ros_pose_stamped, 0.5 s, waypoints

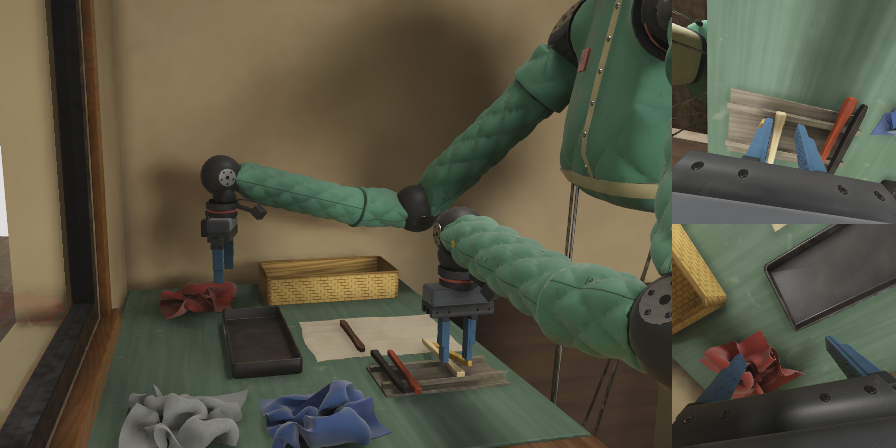R 854 -197 112, 0 0 -100, 0 100 0, 110. L 403 129 56, 0 0 -100, 97 24 0, 31. Base. Camera 600 1159 467, 1 -98 -18, -100 -1 1
right_pose: {position: {x: 0.8544, y: -0.1972, z: 0.1121}, orientation: {x: 0.000, y: -1.000, z: 0.001, w: 0.001}}
right_gripper: {position: 0.1100}
left_pose: {position: {x: 0.4025, y: 0.1294, z: 0.0557}, orientation: {x: -0.615, y: -0.788, z: 0.000, w: 0.000}}
left_gripper: {position: 0.0314}
base: {forward: 0.0000, left: 0.0000, turn_left: 0.000}

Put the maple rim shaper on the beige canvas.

right_pose: {position: {x: 0.8545, y: -0.1973, z: 0.1120}, orientation: {x: 0.000, y: -1.000, z: 0.001, w: 0.000}}
left_pose: {position: {x: 0.4141, y: 0.1167, z: 0.0498}, orientation: {x: -0.611, y: -0.792, z: 0.002, w: 0.000}}
left_gripper: {position: 0.0284}
base: {forward: 0.0003, left: 0.0000, turn_left: 0.000}
